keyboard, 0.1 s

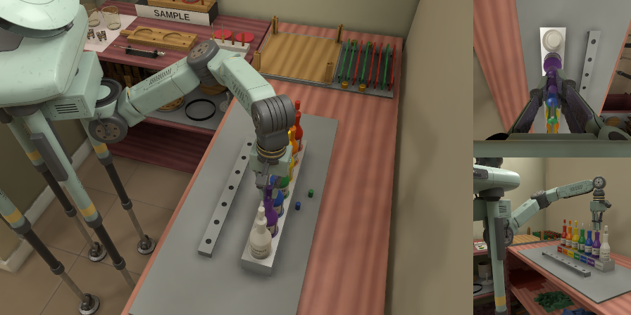R 54 735 553, 0 100 0, -95 0 31, 13. Base. Camera 981, -3 74 67, 100 4 0

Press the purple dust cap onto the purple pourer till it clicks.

> r7 x13
